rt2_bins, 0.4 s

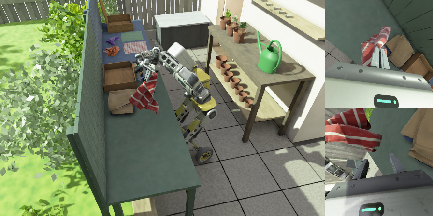R 394 -161 1044, 30 83 -47, 48 -56 -68, 60. L 453 98 1209, 42 0 -91, 31 -94 14, 3. Base. Camera 949 1336 2112, -33 -67 -66, -89 46 -3

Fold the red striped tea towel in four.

0 129 128 128 128 128 128 116 128 129 128 128 128 128 243 128 128 170
